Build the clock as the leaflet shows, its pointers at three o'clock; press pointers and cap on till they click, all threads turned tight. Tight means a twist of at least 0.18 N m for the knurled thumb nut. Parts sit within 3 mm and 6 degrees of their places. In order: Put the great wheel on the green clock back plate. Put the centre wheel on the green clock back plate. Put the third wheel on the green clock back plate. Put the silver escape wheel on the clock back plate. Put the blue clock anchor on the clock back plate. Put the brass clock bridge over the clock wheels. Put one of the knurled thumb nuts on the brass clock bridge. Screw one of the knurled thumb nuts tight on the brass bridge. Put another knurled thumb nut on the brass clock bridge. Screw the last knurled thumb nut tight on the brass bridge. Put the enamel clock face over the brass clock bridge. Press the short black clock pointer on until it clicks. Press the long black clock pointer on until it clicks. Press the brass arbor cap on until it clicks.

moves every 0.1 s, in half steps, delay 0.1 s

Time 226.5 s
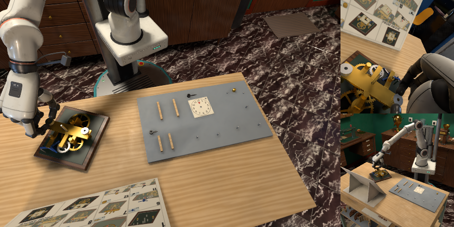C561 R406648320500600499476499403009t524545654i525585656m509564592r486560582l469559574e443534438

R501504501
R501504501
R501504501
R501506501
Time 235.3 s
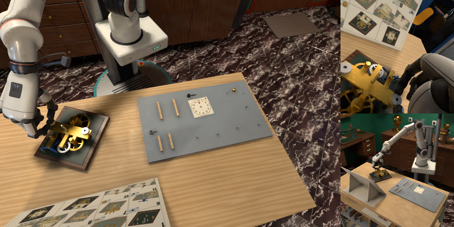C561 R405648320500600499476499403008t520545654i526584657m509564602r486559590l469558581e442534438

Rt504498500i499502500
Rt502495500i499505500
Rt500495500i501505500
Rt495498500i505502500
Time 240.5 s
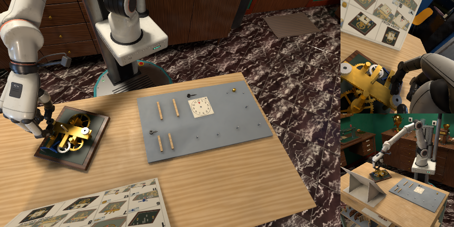C561 R406648320501600499476499403000t511551654i537581656m509564602r486559590l469558581e442534438

Rt507500499i495498498
Rt508500499i494498498
Rt509500499i494497498
Rt509501499i494497498
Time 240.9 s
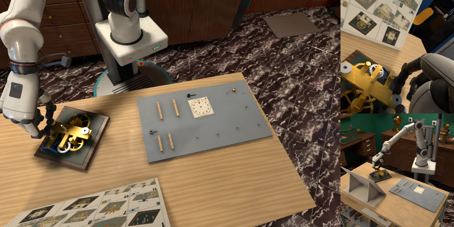C561 R405648320500600499476499403005t516547654i531584656m509564602r486559590l469558581e442534438

Rt509503499
Ri497496498
Rt504499500i499501500
Rt502496500i499504500
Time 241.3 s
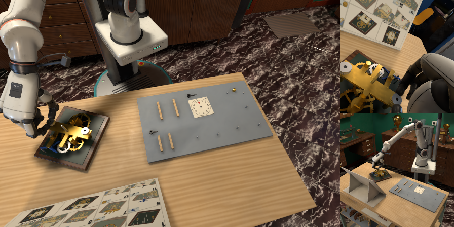C561 R405648320500600499476499403009t522544654i525585656m509564602r486559590l469558581e442534438

Rt501495500i501505500
Rt496497500i504503500
Rt490501500i509499500
Rt487505500i512495500
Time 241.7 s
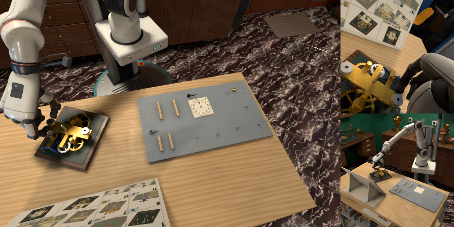C561 R406649320500600499476499403013t515542654i533588656m509564602r486559590l469558581e442534438

Rt489506500i511494500
Rt495506500i505494500
Rt501506499i500495499
Rt505507499i497494499
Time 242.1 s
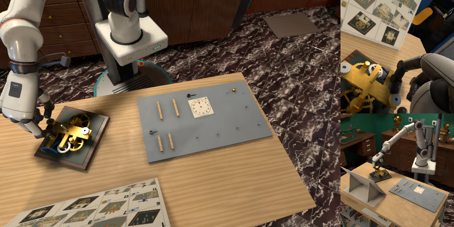C561 R405648320501600498475499403001t509550654i539581656m509564602r486559590l469558581e442534438

Rt505505499i496495498
Rt504502500i496496498
Rt505501500i496497498
Rt506501499i495497498
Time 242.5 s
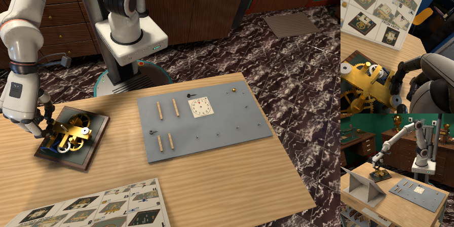C561 R406648320500600499476499403000t511551654i537581657m509564602r486559590l469558581e442534438

Rt508500499i495498498
Rt509500499i495498498
Rt509501499i494497498
Rt509502499i495497498
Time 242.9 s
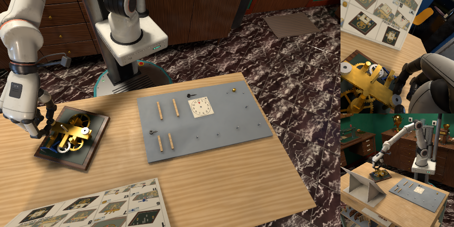C561 R405648320500600499476499403007t518546654i529584657m509564602r486559590l469558581e442534438

Rt508503499i496496498
Rt505499500i498501500
Rt503497500i499503500
Rt501495500i500505500
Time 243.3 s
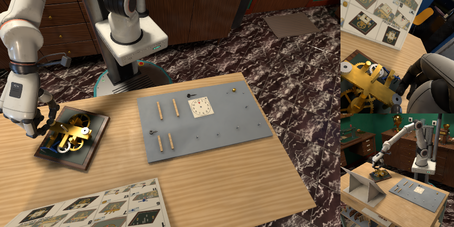C561 R406648320501600499476499403010t523544654i526586657m509564602r486559590l469558581e442534438

Rt498496500i502503500
Rt492499500i507501500
Rt488504500i512497500
Rt487506500i512494500
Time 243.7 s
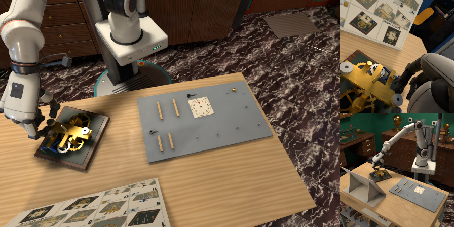C561 R406649320500600499476499403013t515541654i534588657m509564602r486559590l469558581e442534438

Rt492506500i507494499
Rt498506499i501495499
Rt504507499i498495499
Rt505507499i496494499
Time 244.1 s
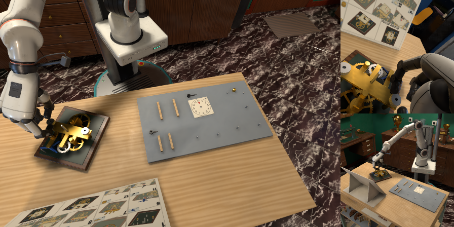C561 R405648320501600498475499403001t509550654i539581656m509564602r486559590l469558581e442534438

Rt505503500
Ri496496498
Rt506501499i496497498
Rt507500499i495497498
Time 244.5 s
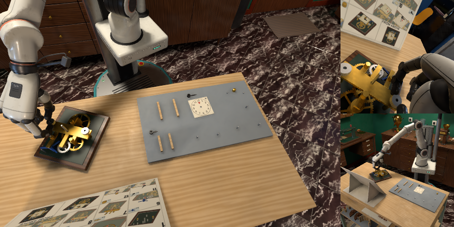C561 R405648320500600499476499403002t512550654i535582657m509564602r486559590l469558581e442534438

Rt509500499i495498498
Rt509501499i494497498
Rt509502499i494497498
Rt508503499
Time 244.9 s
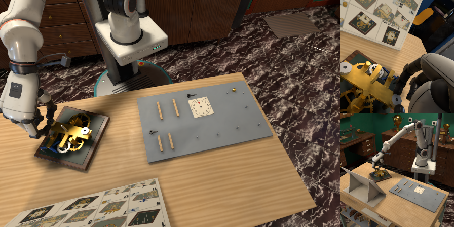C561 R405648320500600499476499403007t519546654i527584657m509564602r486559590l469558581e442534438

Rt507504499i498496498
Rt504498500i499502500
Rt502495500i499505500
Ri501505500
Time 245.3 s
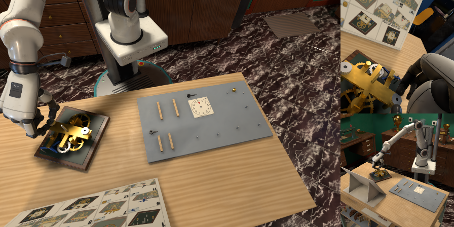C561 R406649320501600499476499403013t523542654i525588657m509564602r486559590l469558581e442534438

Rt495498500i505502500
Rt489502500i510498500
Rt486505500i512495500
Rt490506499i509494499
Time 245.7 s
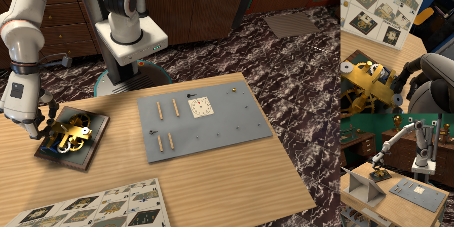C561 R406648320500600499476499403011t512543654i536587657m509564602r486559590l469558581e442534438

Rt497506499i504494499
Rt502507499i499495499
Rt505507499i497494499
Rt505504500i496495499
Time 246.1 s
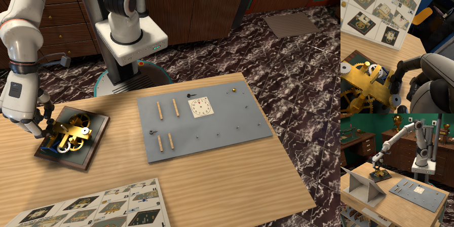C561 R405648320501600498476499403000t510551653i538580656m509564602r486559590l469558581e442534438

Rt504502500
Rt505501500i496497498
Rt506500499i495497497
Rt508500499i495498498
